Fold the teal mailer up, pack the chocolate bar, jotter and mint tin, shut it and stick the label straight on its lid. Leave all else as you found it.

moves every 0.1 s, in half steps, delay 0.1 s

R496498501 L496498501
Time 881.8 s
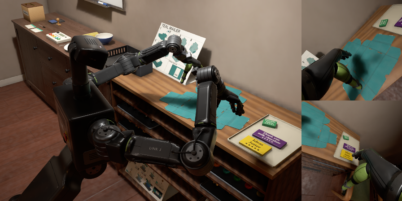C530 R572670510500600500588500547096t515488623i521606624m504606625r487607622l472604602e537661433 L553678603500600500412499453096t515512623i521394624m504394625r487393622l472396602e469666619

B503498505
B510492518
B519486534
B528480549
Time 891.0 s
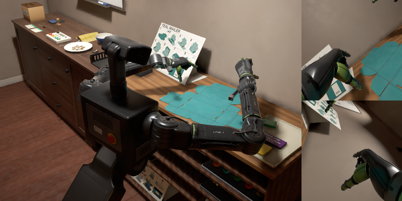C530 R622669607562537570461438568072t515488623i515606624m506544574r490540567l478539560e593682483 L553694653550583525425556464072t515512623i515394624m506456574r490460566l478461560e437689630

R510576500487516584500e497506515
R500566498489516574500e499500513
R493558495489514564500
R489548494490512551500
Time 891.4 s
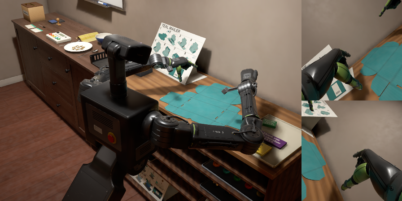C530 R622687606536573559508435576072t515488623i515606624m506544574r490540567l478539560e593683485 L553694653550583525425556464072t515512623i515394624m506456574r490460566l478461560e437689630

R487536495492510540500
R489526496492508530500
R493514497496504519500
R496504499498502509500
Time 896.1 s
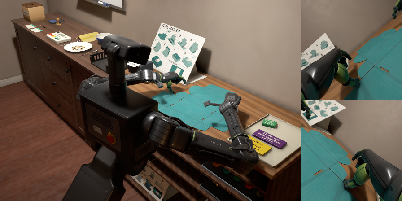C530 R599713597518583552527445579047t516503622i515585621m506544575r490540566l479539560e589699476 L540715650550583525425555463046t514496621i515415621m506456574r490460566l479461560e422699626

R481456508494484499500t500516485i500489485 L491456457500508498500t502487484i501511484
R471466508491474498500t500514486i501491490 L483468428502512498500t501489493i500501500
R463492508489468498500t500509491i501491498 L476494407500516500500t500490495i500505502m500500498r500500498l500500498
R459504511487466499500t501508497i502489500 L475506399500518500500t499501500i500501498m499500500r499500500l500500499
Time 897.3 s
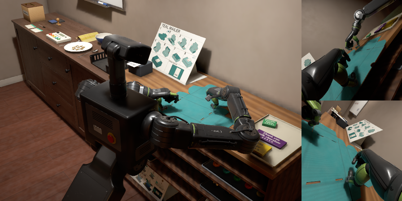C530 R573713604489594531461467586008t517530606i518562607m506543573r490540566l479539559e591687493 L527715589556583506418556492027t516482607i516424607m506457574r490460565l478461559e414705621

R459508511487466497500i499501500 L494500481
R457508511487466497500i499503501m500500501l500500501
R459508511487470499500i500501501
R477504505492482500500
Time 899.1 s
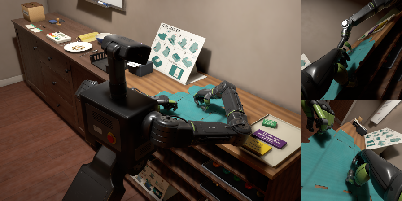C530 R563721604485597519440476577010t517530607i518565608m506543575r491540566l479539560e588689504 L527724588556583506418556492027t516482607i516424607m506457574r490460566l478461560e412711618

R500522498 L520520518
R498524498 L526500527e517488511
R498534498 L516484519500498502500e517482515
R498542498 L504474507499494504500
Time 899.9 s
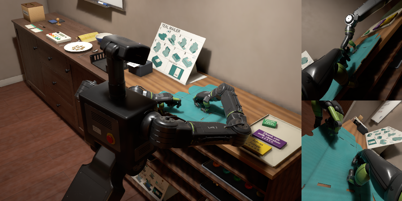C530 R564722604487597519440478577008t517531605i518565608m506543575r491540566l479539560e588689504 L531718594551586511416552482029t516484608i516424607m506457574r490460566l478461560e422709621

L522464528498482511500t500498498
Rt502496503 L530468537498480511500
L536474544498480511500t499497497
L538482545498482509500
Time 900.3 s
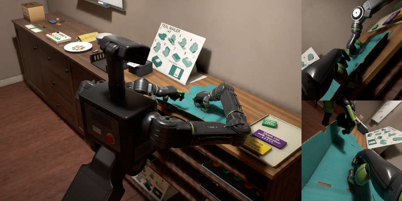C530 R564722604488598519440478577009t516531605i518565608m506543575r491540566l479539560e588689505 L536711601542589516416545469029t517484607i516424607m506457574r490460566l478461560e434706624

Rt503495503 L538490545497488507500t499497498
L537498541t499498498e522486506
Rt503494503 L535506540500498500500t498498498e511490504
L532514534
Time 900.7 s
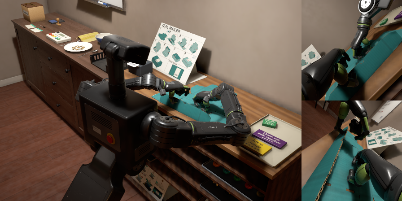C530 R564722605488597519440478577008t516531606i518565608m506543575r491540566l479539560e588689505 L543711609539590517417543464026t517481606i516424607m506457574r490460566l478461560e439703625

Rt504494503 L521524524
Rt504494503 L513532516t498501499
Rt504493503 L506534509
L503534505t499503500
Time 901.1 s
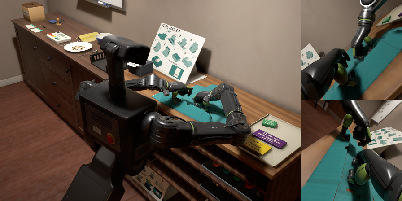C530 R563722605488597519440478577009t516531606i518565608m506543575r491540566l479539560e588689505 L546714611540590517417544465022t515477604i516424607m506457574r490460566l478461560e439705624

L504534507t499505501
Rt505492503 L501526506t500507502
R501544496t506492503 L490500502498504502500t500509502
L477474497500510502500t501511502
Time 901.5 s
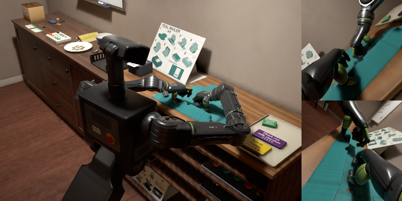C530 R564722605487597519440477577009t517530606i518565608m506543575r491540566l479539560e588689505 L544713611540590516416543466027t515482606i516424607m506457574r490460566l478461560e438705624

L470464492502520500500t500509501
L465468489500530498500
L463476491499536496500
L466482493499538496500t500501499i500499500
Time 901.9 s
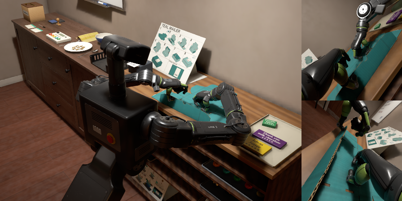C530 R564722605488597519440478577010t518530606i518565608m506543575r491540566l479539560e588689505 L536706609544589507412545486033t516488608i516424607m506457574r490460566l478461560e427698627

Rt505492503 L468484492499538496500t500500499
L468486492499538496500t500499499
L470490492499536494500t500498499
L472492492496536493500t500498499
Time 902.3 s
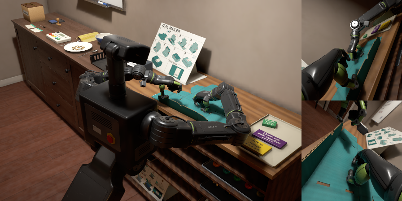C530 R564722605488597519440478577010t518529606i518565608m506543575r491540566l479539560e588689505 L529703606548587494413548510031t516486607i516423607m506457574r490460566l478461560e414692627

L474494493494536491500t500498499e460480494
L476496495494534491500
Rt505493502 L476498495496534489500
L478500492496534489500i500499500
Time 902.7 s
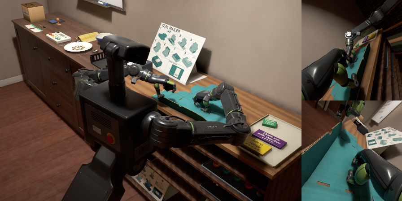C530 R564722605488597519440478577010t518529606i518565608m506543575r491540566l479539560e588689505 L523702605552583479423556530029t516484607i516423607m506457574r490460566l478461560e407691625

L478500492494534489500
L478500492493536487500t500501500
Rt504494501 L478500494493536487500
L482500493496532489500
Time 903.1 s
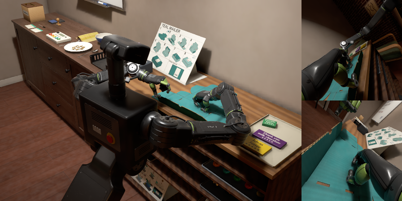C530 R564722605488598518440478577010t518529606i518565608m506543575r491540566l479539560e588689505 L518702603552577464436564544030t516484607i516422607m506457574r490460566l478461560e408697623

Rt504494501 L491500496496520493500
Rt504494501 L500500498
Rt504494501
Rt504494501
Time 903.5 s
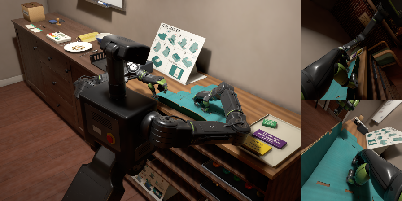C530 R564722605488598518440478577010t517529603i518565608m506543575r491540566l479539560e588689505 L516702602551575458443566548030t516484607i516422607m506457574r490460566l478461560e409700622

hold
hold
Rt504493502 L504502499
L506502501
Rt504492502
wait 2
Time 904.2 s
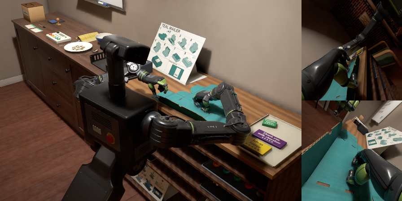C530 R563722605488598518440478577012t517528603i518565608m506543575r491540566l479539560e588689505 L516703602551575458442566548030t516484607i516422607m506457574r490460566l478461560e410700623

Rt506493503
Rt506493502
Rt505493502
hold
hold
Rt504493502
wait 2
Rt505493503
Rt504493503
Rt505493503
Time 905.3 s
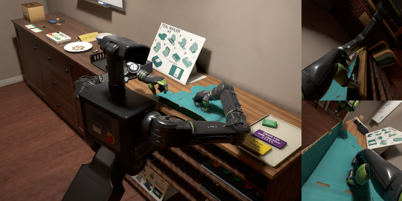C530 R563722605488598518440478577012t517527603i518565608m506543575r491540566l479539560e588689505 L517703602551575458442566548030t516484607i516422607m506457574r490460566l478461560e410700623

hold
Rt504493503
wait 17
L504518507500502500500
L505536513500506500500
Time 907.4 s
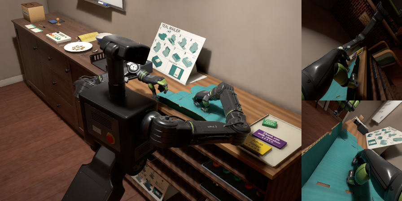C530 R563722605488598518440478577012t517528604i518565608m506543575r491540566l479539560e588689505 L516704603551575458443566548030t516484607i516422607m506457574r490460566l478461560e410701622

L505544515500508502500e510512498
L506540519500506502500
L511524532
L520508545
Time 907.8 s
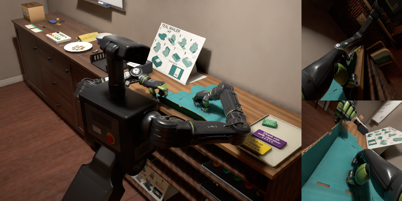C530 R563722605488598518440478577012t517528604i518565608m506543575r491540566l479539560e588689505 L518712609549575455445566551030t516484607i516422607m506457574r490460566l478461560e413704622

L532494544
L543488538
L549490529502496500500
L553492520502490500500t499500500
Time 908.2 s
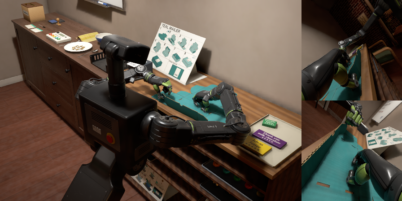C530 R563722605488598518440478577012t517527604i518565608m506543575r491540566l479539560e588689505 L525711616549575456444566550031t517485607i516422607m506457574r490460566l478461560e423704624

L554496505505488505500e528488508
L552500493508486511500t499499500i500501500
L547502482511486514500t499496500i500503500m500500498r500500499l501500499
L541504473511488514500t500495499i501504499m500500497r500500497l501500497
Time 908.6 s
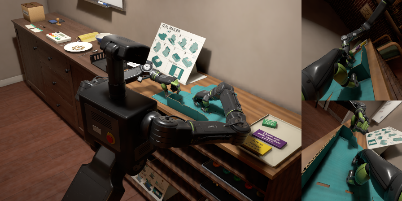C530 R563722605488598518440478577012t517527604i518565608m506543575r491540566l479539560e588689505 L536711616548581465435559548029t516484607i516423607m506457574r490460566l479461560e429701626

L534510466509494512500i500503499m500500497
L527516462509498512500t501500500i500499501m500500502r500500502l500500501
L518516457t500502500r500500502l500500502
L507512458r500500502
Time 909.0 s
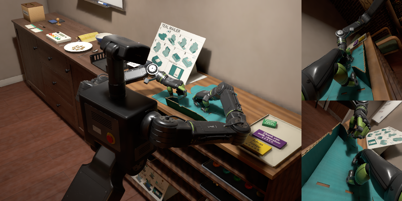C530 R563722605488598518440478577012t517528604i518565608m506543575r491540566l479539560e588689505 L541714608542586471429551549026t516482607i516424608m506457574r490460565l479461559e433699627

L500512461t500502500
L495510466500500502500e488498500
L495508477e490494502
L498500490
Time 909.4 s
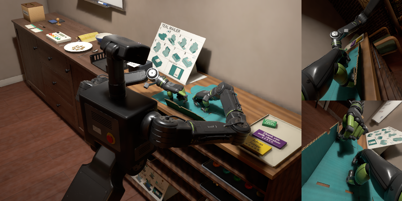C530 R563722605488598518440478577012t517528604i518565608m506543575r491540566l479539560e588689505 L540716601541587472429550550028t516484607i516424608m506457574r490460566l479461559e431699627

L506472511t501500500
L513440532
L506422550497498496500
L497422554497500495500
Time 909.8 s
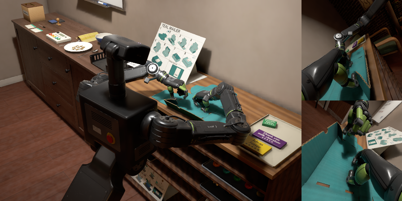C530 R563722605488598518440478577012t517528604i518565608m506543575r491540566l479539560e588689505 L540703608543585471430552548028t516484607i516424608m506457575r490460566l479461559e433695628

L495452536
hold
L504498499
hold
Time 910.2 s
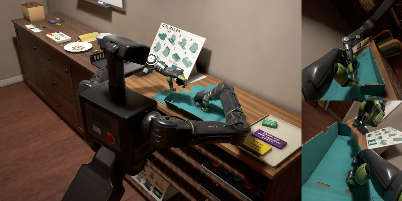C530 R563722605488598518440478577012t517527604i518565608m506543575r491540566l479539560e588689505 L540698611544585470431553549028t516484607i516424608m506457575r490460566l479461559e434693629

L504500499
hold
hold
hold
hold
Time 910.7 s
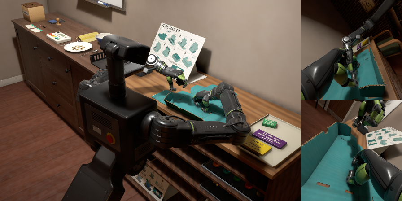C530 R563722605488598518440478577012t517527604i518565608m506543575r491540566l479539560e588689505 L540698611544585470430553549028t516484607i516424608m506457575r490460566l479461559e434693629

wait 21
L507510531511490504500t500498500i500504500
L509518563522482508500t501488500i501512500e493474508
L510520576524478509500
L510522576524478509500t500498499i500501499m500500499
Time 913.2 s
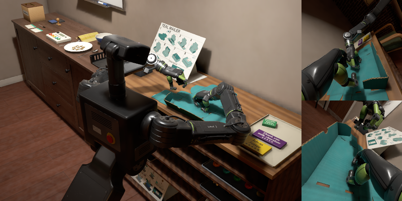C530 R563722605488598518440478577012t517527604i518565608m506543575r491540566l479539560e588689505 L541702623542590486423543547015t517475607i517433608m506457575r490460566l479461559e433689630

L510522576526480509500t500496498i501504497m500500497r500499498l500500499
L510522576527480511500t500497500i500502500m500499500r500499500l500500501
L511522573527478511500t500500499i501506499m500500501l501500500
L511524573526478509500t501494497i502511496m500500498r500500498l500500498
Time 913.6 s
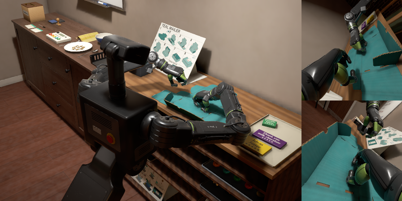C530 R563722605488598518440478577012t517527604i518565608m506543575r491540566l479539560e588689505 L542707639536593507414530542011t517472606i518435607m506456573r490459565l479461559e435685631

L510534567524480507500t501500500i500501500m500500501r500500501l500501500
L512544557522484508500t501494499i500502500m500500499r500500499l500500499e510496500
L511558532513490505500t500501502i499493503m500500502r500500502l500500501
L508562511
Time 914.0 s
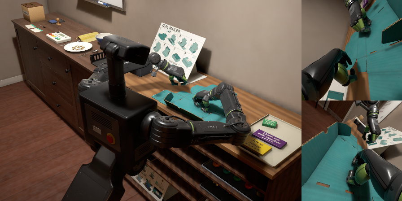C530 R563722605488598518440478577012t517528604i518565608m506543575r491540566l479539560e588689505 L543717654528592528408518534005t518468605i518439606m506456573r490460565l479461558e437685630

L504554499l500500501
L502534500
L502516500t500501500
hold
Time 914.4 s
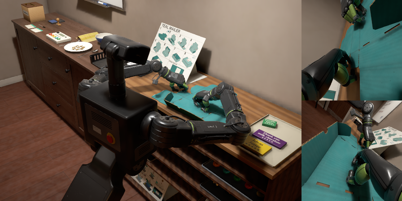C530 R563722605488598518440478577012t517528604i518565608m506543575r491540566l479539560e588689505 L543724654528592528408518534008t517469605i518435608m506457574r490460566l478461559e437689630

hold
Lt501502502
hold
L505506497t501503503
L511504492
L516504487
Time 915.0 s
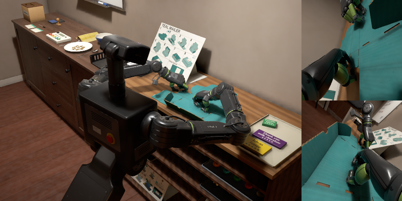C530 R563722605488598518440478577012t517527604i518565608m506543575r491540566l479539560e588689505 L544724654528592528408518534010t517471606i518435608m506457574r490460566l478461559e438689630

L519504482500500500500
L517504484
Rt504493502 L515506485
Lt503498499
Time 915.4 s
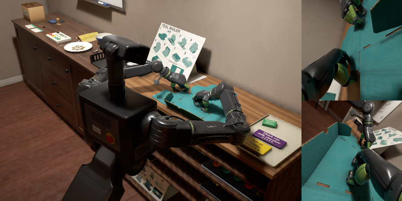C530 R563722605488598518439478577013t517526604i518565608m506543575r491540566l479539560e588689505 L545724652528592529407518533013t515474608i518435608m506457574r490460566l478461559e439689630

Lt504497499
Lt505496498
Lt505495498
hold
L510504490t506493497
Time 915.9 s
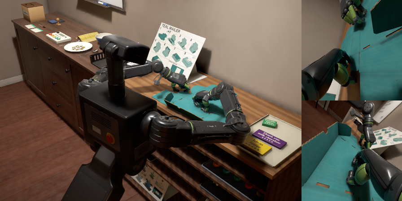C530 R563722605488598518440478577013t517526604i518565608m506543575r491540566l479539560e588689505 L546724652528591529407517533014t515475608i518435608m506457574r490460566l478461559e439689630

L510498490
L512492487t506492496
L511482485t506491496
L511474485
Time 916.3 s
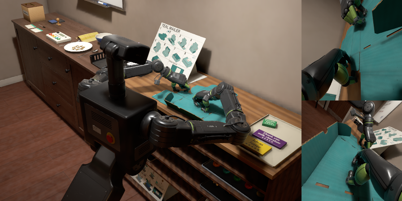C530 R564722605488598518440479577015t518524604i518565608m506543575r491540566l479539560e588689505 L546722652528592529407518534013t517474607i518435608m506457574r490460566l478461559e440688630

Rt503495502 L513472485498500500500t505491496
L516474480494502501500t505490496
L521474475492502502500
Rt503495502 L528478470489502504500
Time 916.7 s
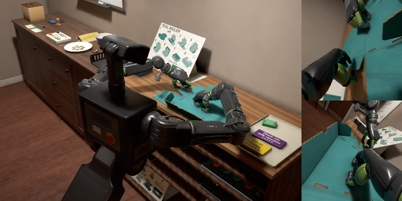C530 R563722605488598518440479577016t517523605i518565608m506543575r491540566l479539560e588689505 L548715650527593526407518533011t517472606i518435608m506457574r490460566l478461559e442685630

L535484462485504505500
L538496459481504506500t505492498e536492495
Rt504495502 L544508456477504505500e539498492
Rt504496501 L546516456474506503500t504500504
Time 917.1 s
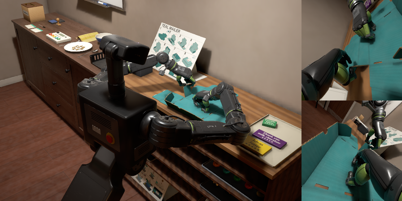C530 R563722605488598518440478577015t517524605i518565608m506543575r491540566l479539560e588689505 L554712642525596513408520533001t520462600i518435608m506457574r490460566l478461559e450683629

Rt504494502 L546520458473506499500t502504505
Rt504495502 L541516461477504497500t500505504
Rt504494502 L534528466482504500500t499505503
Rt504495501 L528534476485504499500t498504502
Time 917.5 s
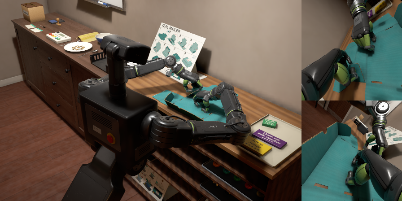C530 R564722605488598518440479577015t518524605i518565608m506543575r491540566l479539560e588688505 L564718633526596493409526533008t521469607i518435608m506457574r490460566l478461559e459687626

Rt503495501 L519538484t498503501
Rt503494502 L511532492498500498500t498502501
Rt504495502 L505518495t498502501
Rt504494502 L500500500500500502500t498502502
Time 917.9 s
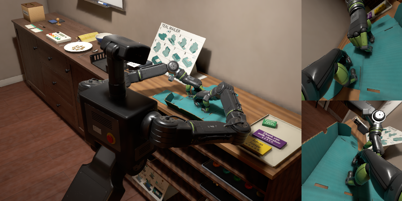C530 R563722605488598518440479577016t517524605i518565608m506543575r491540566l479539560e588688505 L565722631527596491410528533009t519470606i518435608m506457574r490460566l478461559e461691624

Rt504496501 L495472507504500507500
Rt504495502 L484444513504502511500t499503501
Rt504496501 L468434515504510509500t499501500
Rt503495502 L454442514504516507500t500499499e482460514
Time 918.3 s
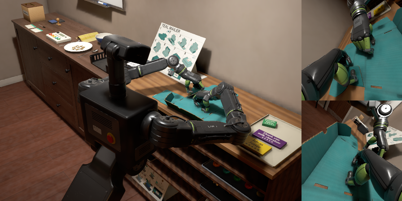C530 R564722605488598518440479577015t518524605i518565608m506543575r491540566l479539560e588688505 L561713633520598492409522536011t517472607i518435608m506457574r490460566l478461559e461684626

Rt503496501 L443452512504520507500
L449464511501520506500
Rt503495502 L475482505
Rt504496502
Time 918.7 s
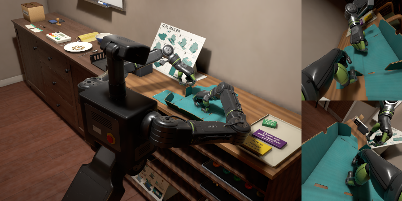C530 R563722605488598518440479577016t518524605i518565608m506543575r491540566l479539560e588688505 L551705636516598492414518547010t517471607i518435608m506457574r490460566l478461559e456679628

hold
Rt503495502
hold
hold
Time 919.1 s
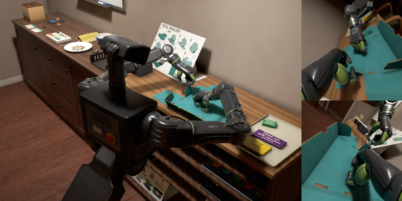C530 R563722605488598518440479577016t518524605i518565608m506543575r491540566l479539560e588688505 L551705636516598491414518547010t517471607i518435608m506457574r490460566l478461559e457679628

hold
Rt503496501
Rt503495502
hold
Rt504496501
Rt503495502
hold
Rt503496502
Rt503495502
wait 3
Rt503496501
Rt503495502
hold
Rt503496501
Rt503495502
hold
Rt504496501
Rt503495502
hold
Rt503496501
Rt503495502
L481504506506500499500t500502500i499498500
Rt504496501 L445510520515498495500
Rt503494502 L421514531521494492500
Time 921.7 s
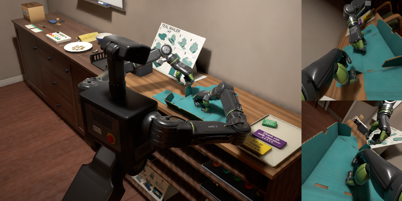C530 R564722605488598518440479577015t518524605i518565608m506543575r491540566l479539560e588688505 L543707639519598500414517547013t517472607i517433608m506457574r490460566l478461559e449681630

L415514532520494490500
Rt503496502 L417514532521496492500e395506504
Rt503495502 L417516532523496491500
Rt504497501 L424524528521496492500
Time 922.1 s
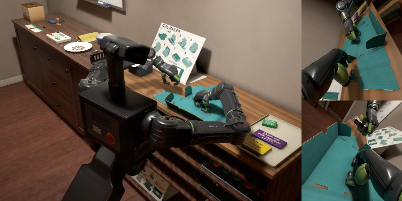C530 R563722605488598518440479577016t518523605i518565608m506543575r491540566l479539560e588688505 L526709646525596515413516547013t517473607i517433608m506457574r490460566l478461559e425683631

Rt503495502 L435534524517496494500
Rt504496501 L456548515511498496500
Rt504495502 L483560506
L502556500
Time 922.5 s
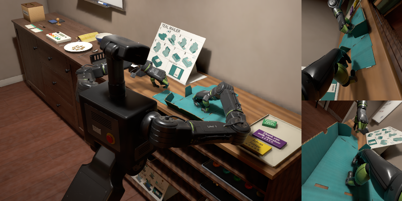C530 R563722605488598518440479577016t517524605i518565608m506543575r491540566l479539560e588689505 L515719650529593524413515547013t517473607i517433608m506457574r490460566l478461559e413687628

Rt504496501 L506540499
Rt504495502 L504522499
L502510500
Rt504496501
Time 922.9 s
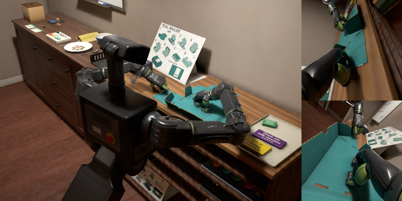C530 R563722605488598518440479577015t517524605i518565608m506543575r491540566l479539560e588689505 L515724650528593524413514547012t516472605i517433608m506457574r490460566l478461559e412689627

Rt504495502
Lt502501501
hold
Lt502502502
L509506496
L514504489t502502502
L519504484
L519502484t502501502
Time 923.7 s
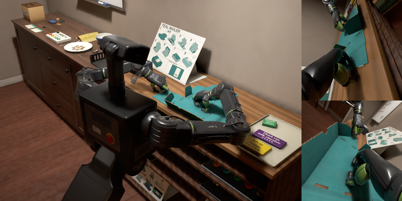C530 R563722605488598518440479577016t517524606i518565608m506543575r491540566l479539560e588689505 L517724648528593524413514547013t517473606i517433608m506457574r490460566l478461559e414689627

L514502487
Lt503499500
L511506492
Lt503497499
